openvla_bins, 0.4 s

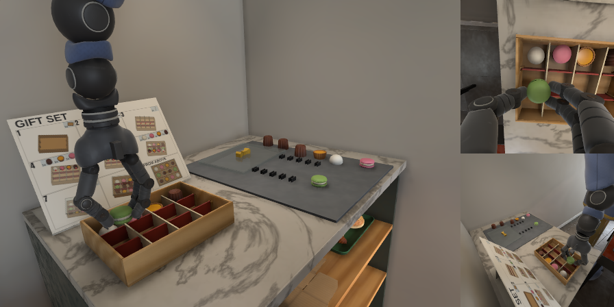R -220 118 573, 7 95 31, 69 -27 67, 33, tips 0 -28 176, 15 30 178, -15 25 177. Base. Camera 1225, -6 -95 -30

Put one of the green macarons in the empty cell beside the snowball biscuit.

121 134 123 128 128 129 30 128 127 128 128 129 128 128 129 128 128 128 128
